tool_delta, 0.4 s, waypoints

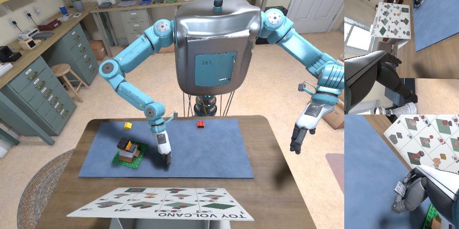R -81 678 370, 0 100 0, 17 0 -99, 26, tips 16 19 107, 16 75 107, 6 44 75. L 420 529 327, 20 94 -28, 81 0 58, 96, tips 15 12 123, 21 -106 124, 4 -106 125. Base. Camera 685, -6 73 68, 100 9 0

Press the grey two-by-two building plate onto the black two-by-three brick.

R500500504500500500494t501505500i500496500m500500500 L500500500 B500500500
